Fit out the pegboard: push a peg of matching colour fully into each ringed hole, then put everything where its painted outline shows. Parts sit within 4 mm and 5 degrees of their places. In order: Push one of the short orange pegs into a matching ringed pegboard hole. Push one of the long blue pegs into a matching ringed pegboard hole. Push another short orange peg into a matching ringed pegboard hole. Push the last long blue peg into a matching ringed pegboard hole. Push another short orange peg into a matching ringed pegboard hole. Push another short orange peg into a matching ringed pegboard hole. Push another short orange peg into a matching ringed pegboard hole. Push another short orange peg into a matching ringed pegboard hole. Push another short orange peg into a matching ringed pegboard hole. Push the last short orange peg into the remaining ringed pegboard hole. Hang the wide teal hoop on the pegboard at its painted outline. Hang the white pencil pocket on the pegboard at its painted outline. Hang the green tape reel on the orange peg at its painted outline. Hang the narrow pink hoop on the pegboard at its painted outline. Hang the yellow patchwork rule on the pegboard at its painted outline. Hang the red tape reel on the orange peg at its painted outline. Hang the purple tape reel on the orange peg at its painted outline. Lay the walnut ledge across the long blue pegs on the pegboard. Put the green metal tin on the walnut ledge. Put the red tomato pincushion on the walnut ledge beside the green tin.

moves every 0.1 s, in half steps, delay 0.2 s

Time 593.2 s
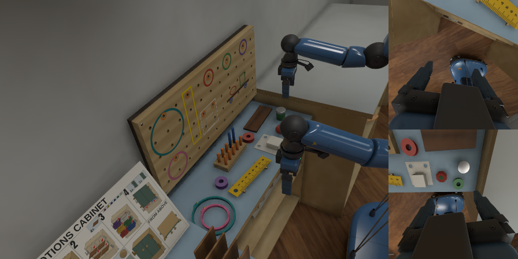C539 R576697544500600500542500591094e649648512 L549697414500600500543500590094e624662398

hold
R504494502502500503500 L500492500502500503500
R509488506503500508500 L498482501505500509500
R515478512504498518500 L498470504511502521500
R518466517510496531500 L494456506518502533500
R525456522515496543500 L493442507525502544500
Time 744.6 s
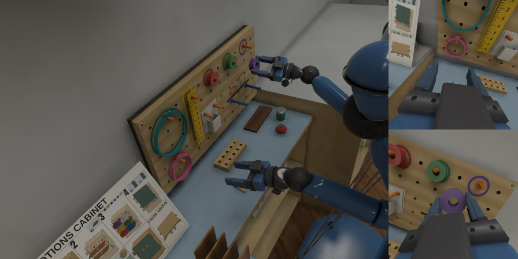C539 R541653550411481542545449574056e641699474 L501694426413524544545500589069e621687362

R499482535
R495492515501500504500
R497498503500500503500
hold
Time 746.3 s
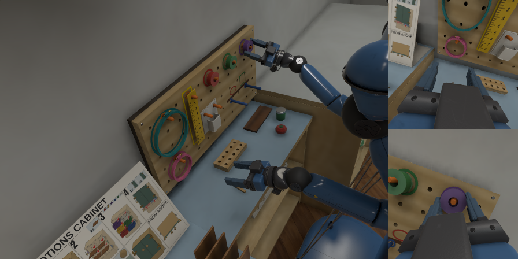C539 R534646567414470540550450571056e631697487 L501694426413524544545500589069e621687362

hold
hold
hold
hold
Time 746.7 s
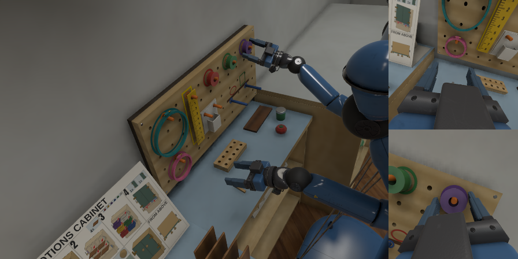C539 R533647568414470540550450571069e630697487 L501694426413524544545500589069e621687362

hold
R502498499
hold
hold
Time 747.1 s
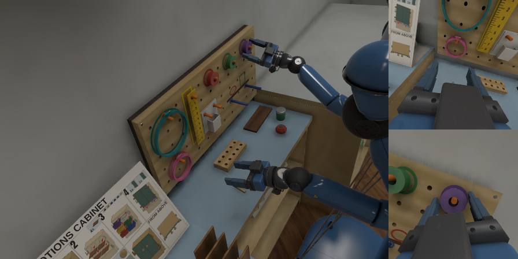C539 R533647568414470540550450571069e630697487 L501694426413524544545500589069e621687362

hold
hold
R513500491
R528500481500500500491
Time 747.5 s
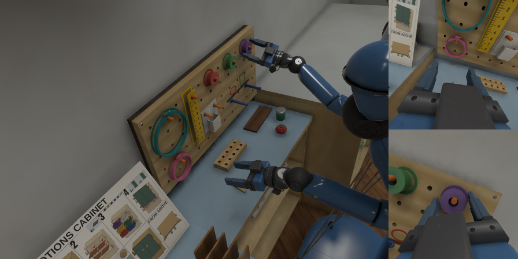C539 R533647567414470540550450571069e631697487 L501694426413524544545500589069e621687362

R543500470
R549506465499500498500
R543526470492504494500
R533550480482506489500
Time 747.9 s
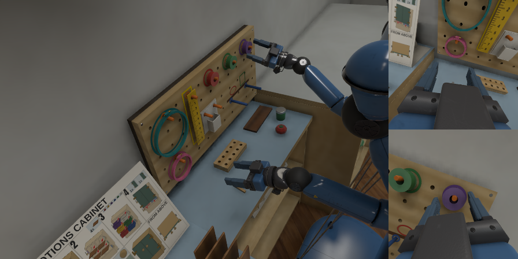C539 R539647564414470540550450571061e635698483 L501694426413524544545500589069e621687362

R521578487474508483500
R513600494468512475500
R507610496462512472500
R505612496459512472500
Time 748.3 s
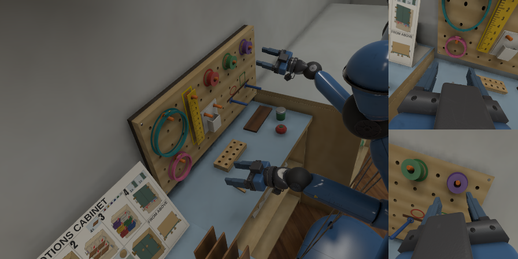C539 R547658559413483547549455574060e643699473 L501694426413524544545500589069e621687362

R503612497459512472500
R503612497460512469500
R503608497458512467500
R502606499457512469500
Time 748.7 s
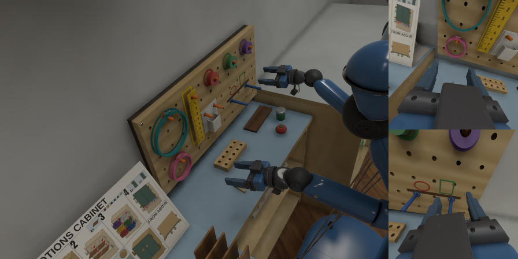C539 R548686558419522555548470582060e646699469 L501694426413524544545500589069e621687362

R498604501457510469500
R498606501458510467500
R497604505460508466500
R495600510461508467500
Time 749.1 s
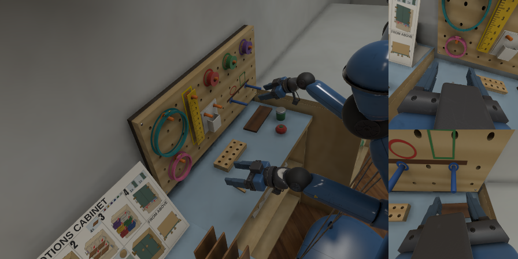C539 R548707557431553550549483585060e642699473 L501694426413524544545500589069e621687362

R493590514464508470500
R495578515471504475500
R496556514481502484500
R497534508491502492500
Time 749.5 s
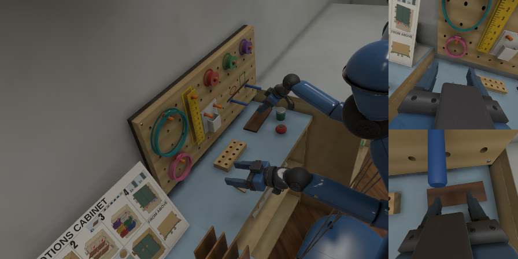C539 R547729559451580534553496585060e631697484 L501694426413524544545500589069e621687362

R500516503
hold
hold
hold
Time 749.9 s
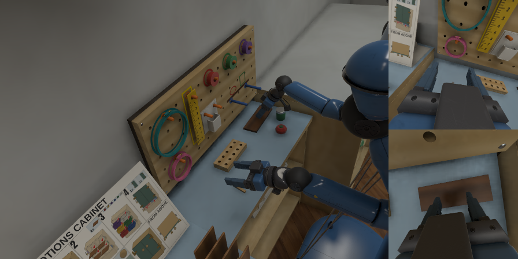C539 R547739562458587527554500584060e627696489 L501694426413524544545500589069e621687362

R498516501
R497532503
R498532501500498500500
R499524498
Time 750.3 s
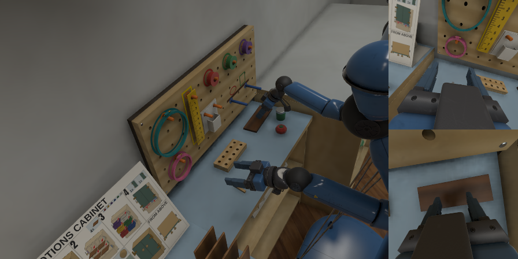C539 R546741562458587527554500584060e627696489 L501694426413524544545500589069e621687362

R499512487
R498504473
R496504461
R496504456
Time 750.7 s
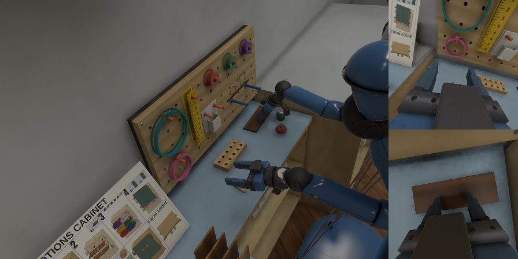C539 R546745560457586527553500585060e628696487 L501694426413524544545500589069e621687362

R495504454
R495504454
R495504451
R495504451
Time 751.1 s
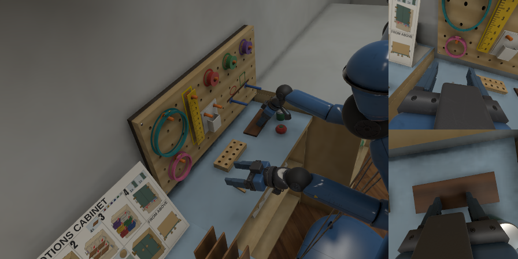C539 R545745551457586527553500585060e631697482 L501694426413524544545500589069e621687362

R495504454
R496504456
R496504459
R495502467
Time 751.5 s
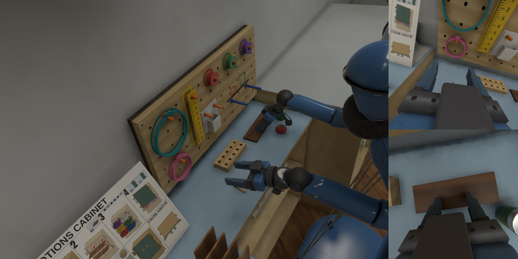C539 R544745541457586527553500585060e634698478 L501694426413524544545500589069e621687362

R497494481
R499488493
R500490500
R500494500500502500500
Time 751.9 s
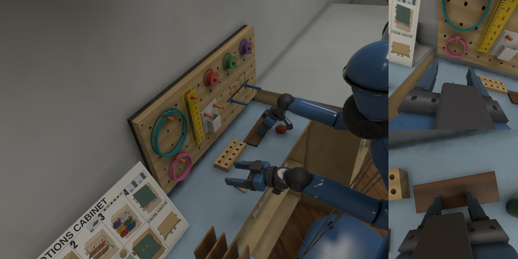C539 R543744535457586527553500585060e636698477 L501694426413524544545500589069e621687362

hold
hold
R500490500500496500526
R498478501500492497500
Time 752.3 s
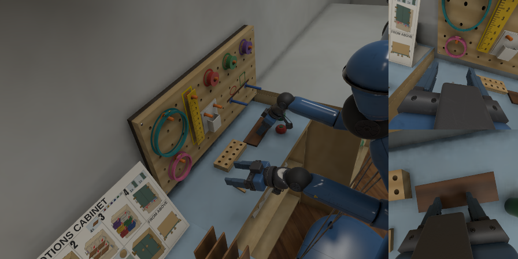C539 R543743535458587527554500584060e635698477 L501694426413524544545500589069e621687362

R495476504501478492500
R491480505502462487500
R491486505503446482500
R493494504504436478500
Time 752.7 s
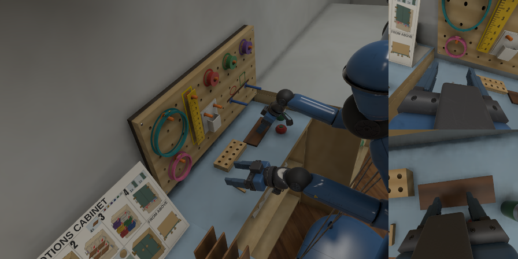C539 R542739536458588522542497591076e632698480 L501694426413524544545500589069e621687362

R491500502506432476500
R494504502506430476500
R498506501505430475500
R498506501507430475500
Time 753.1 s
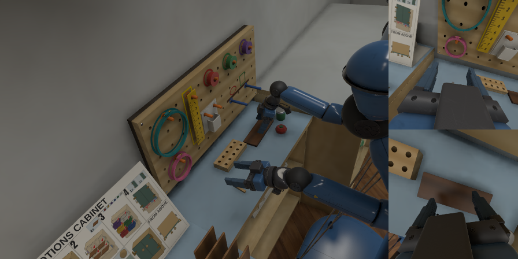C539 R540738536467594507493491599086e623695487 L501694426413524544545500589069e621687362

R498504501507430475500
R501502504507432475500
R500500506509438477500
R500498506509446479500
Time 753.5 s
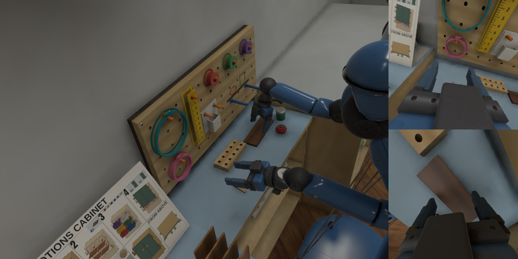C539 R540739537485599498441493581086e613691493 L501694426413524544545500589069e621687362

R500498506505464485500
R500502503502480490500
R498502501502490496500
hold
